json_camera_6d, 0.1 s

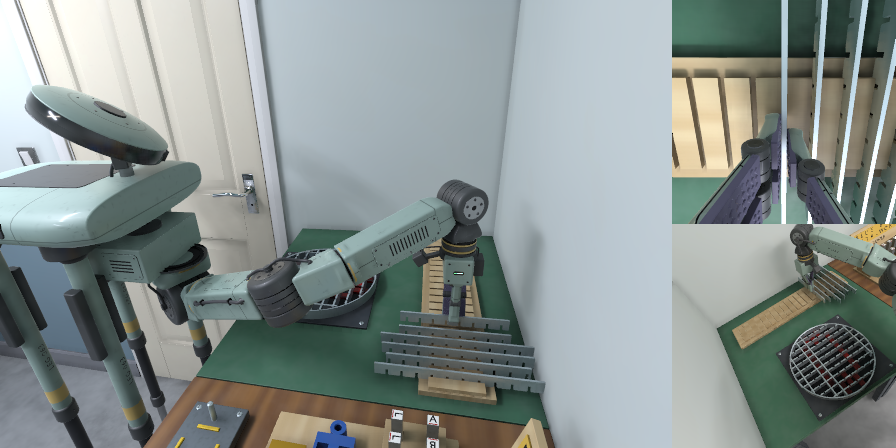R 244 183 785, 7 91 41, -23 41 -88, 4. Base. Camera 1444, -7 -91 -41
{"arm": {"position": [0.244, 0.183, 0.785], "rotation": [0.972, 0.031, -0.234, -0.226, 0.412, -0.883], "gripper": 0.004}, "base": [0.000, 0.000, 0.000]}

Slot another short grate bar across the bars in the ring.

{"arm": {"position": [0.233, 0.159, 0.785], "rotation": [0.972, 0.031, -0.234, -0.225, 0.410, -0.884], "gripper": 0.000}, "base": [0.000, 0.000, 0.000]}
